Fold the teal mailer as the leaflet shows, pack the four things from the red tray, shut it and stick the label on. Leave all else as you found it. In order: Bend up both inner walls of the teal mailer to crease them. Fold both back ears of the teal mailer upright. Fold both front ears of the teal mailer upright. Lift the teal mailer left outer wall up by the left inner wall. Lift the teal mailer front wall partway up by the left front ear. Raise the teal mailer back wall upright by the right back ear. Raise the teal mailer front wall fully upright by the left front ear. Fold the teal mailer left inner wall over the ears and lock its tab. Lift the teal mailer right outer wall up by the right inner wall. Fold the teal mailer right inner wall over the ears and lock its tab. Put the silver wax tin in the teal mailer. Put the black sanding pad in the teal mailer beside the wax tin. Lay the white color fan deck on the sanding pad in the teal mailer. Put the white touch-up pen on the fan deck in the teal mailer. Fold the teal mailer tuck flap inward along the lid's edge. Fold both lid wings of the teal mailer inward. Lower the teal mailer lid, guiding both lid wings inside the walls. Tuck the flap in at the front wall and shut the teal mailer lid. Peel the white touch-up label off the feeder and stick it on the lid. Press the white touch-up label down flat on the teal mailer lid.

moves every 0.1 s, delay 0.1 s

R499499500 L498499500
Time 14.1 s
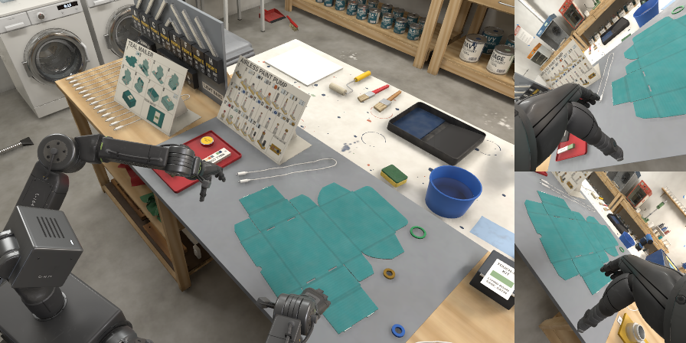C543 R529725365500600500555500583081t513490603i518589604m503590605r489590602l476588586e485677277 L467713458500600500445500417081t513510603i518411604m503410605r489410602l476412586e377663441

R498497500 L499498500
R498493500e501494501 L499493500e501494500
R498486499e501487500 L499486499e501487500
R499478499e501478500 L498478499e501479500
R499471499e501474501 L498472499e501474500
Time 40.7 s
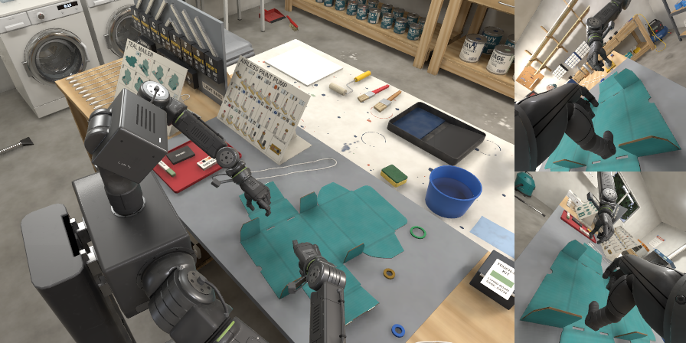C543 R529738410493595530477469592030t513510591i513568592m505536563r491534556l482533550e525698304 L502738456523595479430531564035t514492596i513427598m505463571r492467559l482468551e418669510

Lt499515505i504489504m499451528r496452539l495458537
Lt500509501m500466512r497449519l492448522
Lt499504499i502497499m500482500r501472503l495458501
Lm500492499r502488499l499482495
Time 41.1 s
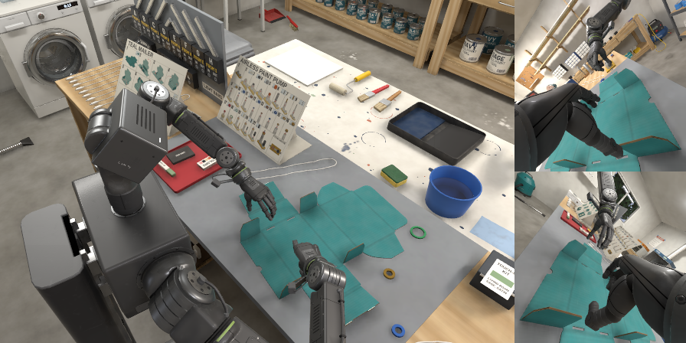C543 R529738410493595530477469592030t513510591i513568592m505536563r491533556l482533550e525698304 L502738456523595479430531564081t514509604i517413605m503417606r488419604l476425591e418669510

Lr501494499l501493497
Lt500501500
Ll500498499
Lr500499500
Ll500499499
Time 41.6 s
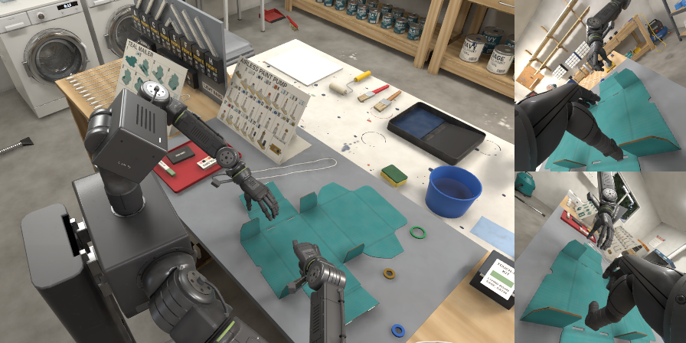C543 R529738410493595530477469592030t513510591i513568592m505536563r491534556l482533550e525698304 L502738456523595479430531564081t513511603i517413605m503411605r489410602l477413586e418669510

Rt500500501i500501502m500500501
Rt501496508i500507509m500502513r500499505l501500501
Rt501489512i502515512m499514531r499504527l501499516
Rt499483511i503515510m498540539r497530545l499512535
Rt499484505i504510504m499549528r498552539l494541537
Rt500491501m500534511r499550519l493552521
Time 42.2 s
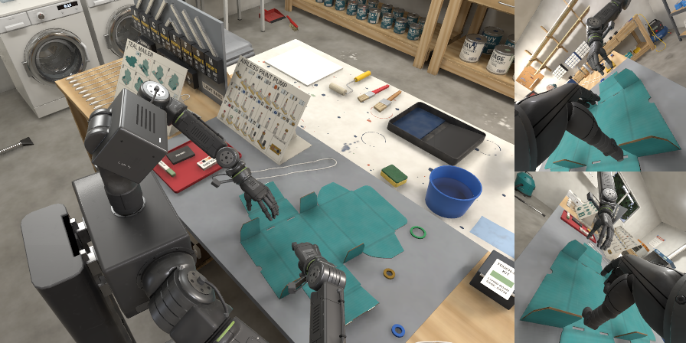C543 R529738410493595530477469592054t514500603i515583604m504550594r491537584l483531568e525698304 L502738456523595479430531564081t513511603i517412605m503411605r489410602l477415587e418669510

Rt500496499i502503499m500518500r500526503l496538503
Rm500508500r500512498l499519495
Rr500506499l500507496
Rt499499500l500506497
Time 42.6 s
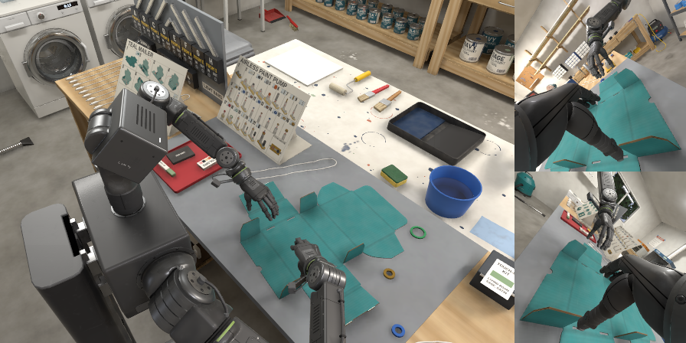C543 R529738411493595530477469592081t513491603i518587605m503587605r490585603l477581589e525698304 L502738456523595479430531564081t513511603i517412605m503411605r489410602l477415587e418669510

Rl500505497
hold
hold
R500499503 L499500501t500499500i500501500m500502500r500501500l499499500
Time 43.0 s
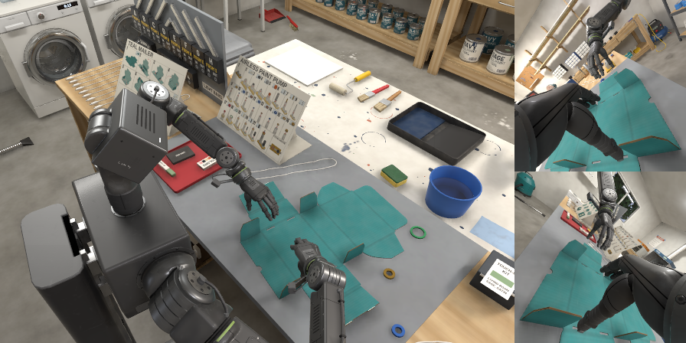C543 R529738411493595530477469592081t512489603i518588605m503590606r490590602l477586587e525698304 L502738456523595479430531564081t513511603i517412605m503411605r489410602l477415587e418669510

R504500519497498499500 L498502516t500494501i500506500m500507500r500506500l500506503
R509500538493495498500l499502499 L496504532500499499500t500489501i500511500m500513500r500512500l500511504
R512500554490493497500 L495506547499499499500t500485501m500513501r500511500l500510504
R514499562489493496500 L494507553498498498500t500487500i500510499m500513500r500511500l500509502
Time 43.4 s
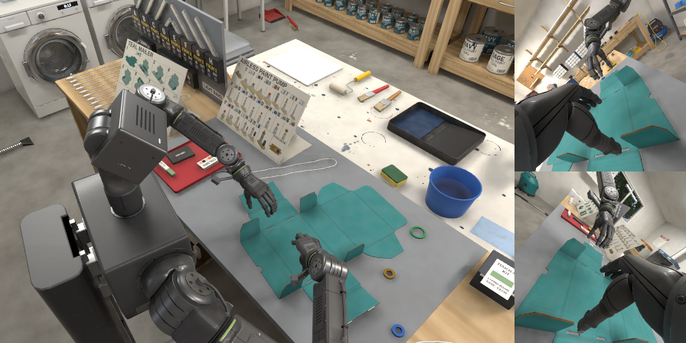C543 R531739417493596526474473593081t512489603i518588605m503590606r490590602l477587586e527700310 L502739462523595479429531564069t513503604i517422605m503420605r489418602l477423591e415672510

R514499563489493495500 L494507555t500488500i500512500m500512500r500511500l500510501
R514499562489492495500 L494507554499498498500t500487500i500513500m500512500r500511500l500512500
R514499562489492495500 L494507553499498498500t500487500i500513500m500512500r500512500l500511500
R514501561489492495500 L495507553499498498500t500489500i500511500m500512500r500512500l500509500
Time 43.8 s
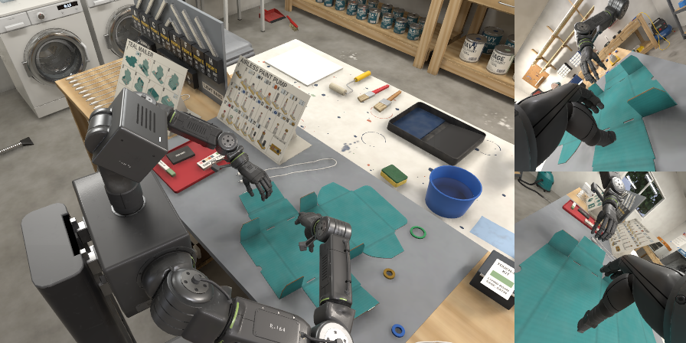C543 R536739437495599513465486593081t512490603i518588605m503590606r490590602l476588586e534702335 L500741479525594478429534562039t513487605i517436605m503435605r489432602l477436592e407678509

R513508559489493495500 L495507553499498498500t500491500i500504500m500505500r500511500l500505500
R511519552490494495500 L495508552499498498500t500497500i500504500m500504500r500506500l500503500e503515498
R508534537 L495513549i500501500m500501500r500504500e504520496
R504548520497498498500 L496520544499499499500t500493498i500505499m500503499e509527494
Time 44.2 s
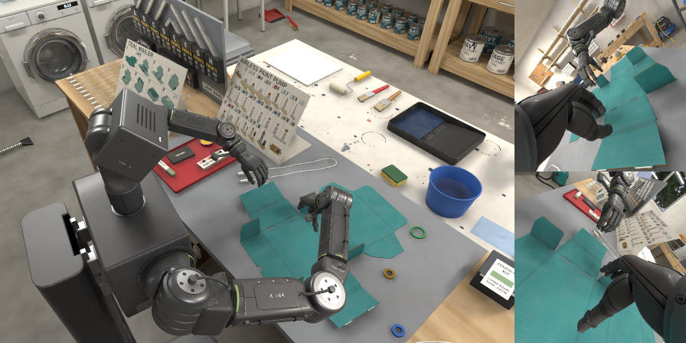C543 R540743456499600500458500591081t512490603i518588605m503590606r490590602l476588586e533699361 L499744497528593476429536560021t513478605i517444605m503444605r489444602l477443592e405681509

R502557507 L497532532t500499500i500501500m500501500e513531492
R501559500500500499500 L498539517t500493498i500503499m500502499e514535490
R500544498 L498533506500499500500t501485495i500507498m500505499e511526492
Lt500502501i500499501m500500501
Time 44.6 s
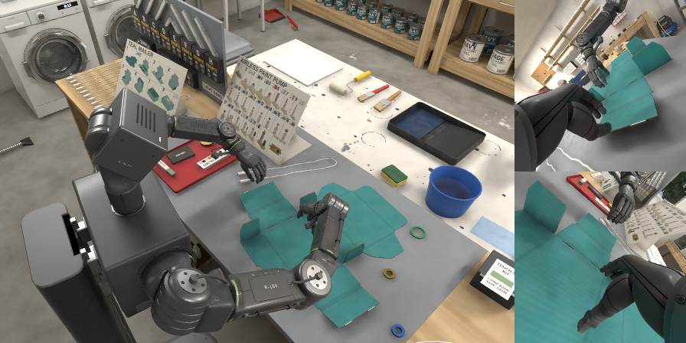C543 R542762459500600498457502590081t512490603i518588605m503590606r490590602l476588586e526704372 L498756507529593475429538559009t513470602i517448604m503447604r489445602l477443592e409693506

L499507500m500498501
hold
Lm500499500
hold
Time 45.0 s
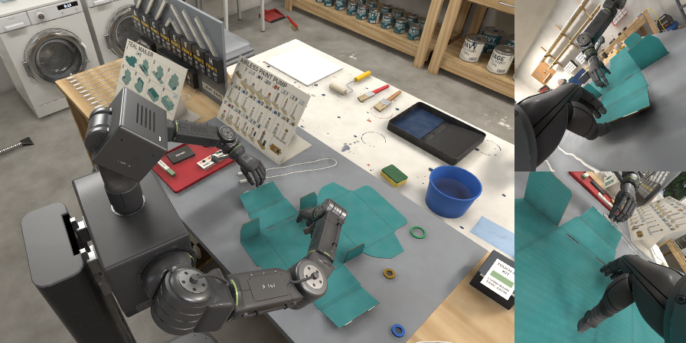C543 R541764459501600498457502590081t512490603i518588605m503590606r490590602l476588586e525705373 L498758508529593476428538559018t513476605i517445606m503445605r489445602l477443592e410694505

hold
hold
R500498498 L500498498
hold
hold
R499499498
L500499499
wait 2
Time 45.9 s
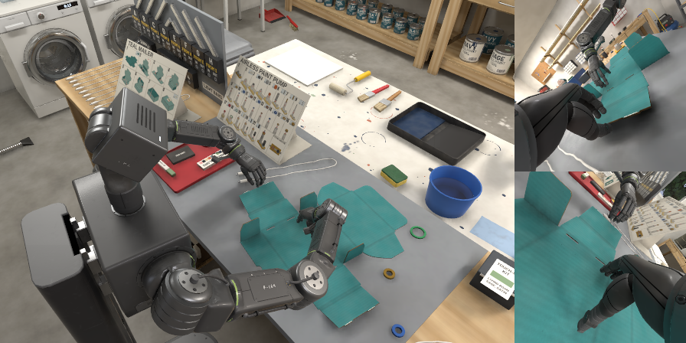C543 R541764459501600498457502590081t512490603i518588605m503590606r490590602l476588586e526705373 L498757508529593476428538559018t513476605i517445606m503445605r489445602l477443592e410694506

R500505498 L502508495
R500509498 L504517491e507516494
R499511498 L506520487
R499510499 L507516486
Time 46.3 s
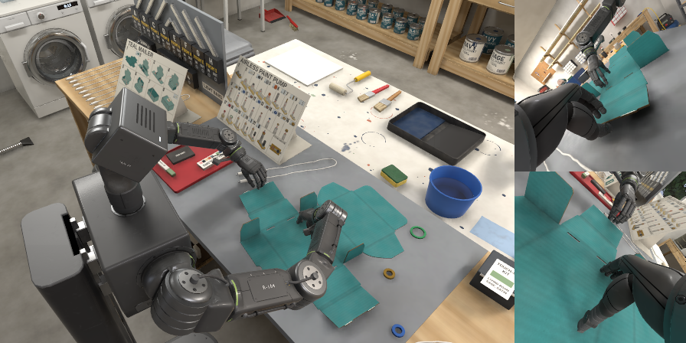C543 R541766459501600499457501590081t512490603i518588605m504589605r490590602l476588586e525706373 L499761506529593476428538559018t513476605i517445606m503445605r489445602l477443592e411697504

R499511498 L507508487
R499511498 L507502488501500500500
R499511498 L507493489502502502500
L508484487504504504500t500498499
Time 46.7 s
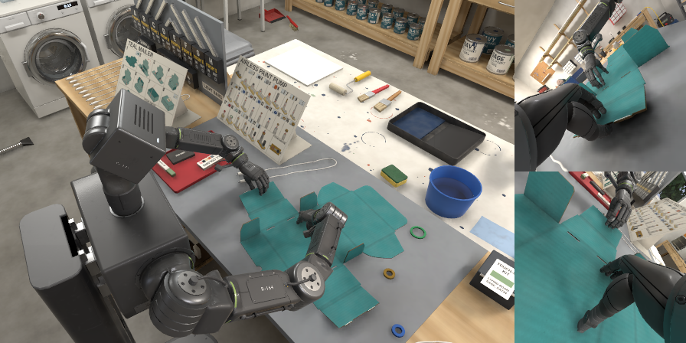C543 R541766459500600501457499590081t512489603i518588605m503589604r490590602l476588586e525706373 L501763502529593476428537559020t512478605i517445606m503445605r489445602l477443592e412699504

L510476484505506506500
R500510498t501500500m500501502 L512472481506508507500t501497499
L513474478507508507500
Rm499501502 L514478476507509507500
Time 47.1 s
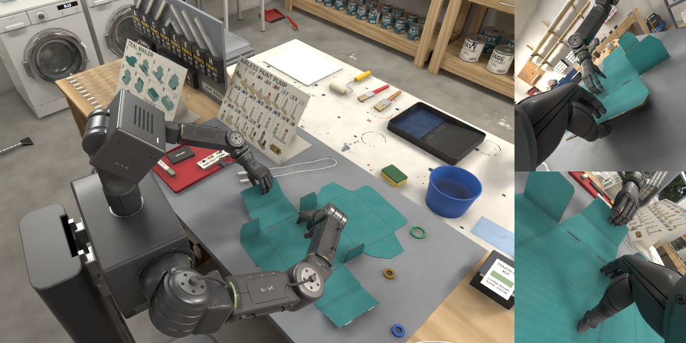C543 R541766459500600502457498590081t513489603i518588605m504589604r490590602l476588586e524707373 L504756497521596480430529565019t513477604i517445606m503445605r489445602l477443592e414695505

L514484476507508507500t500498500
Rt500501500 L513488478506508505500e518489502
Rm499502503 L504494487503506500500
L495498497500505494500t501496500
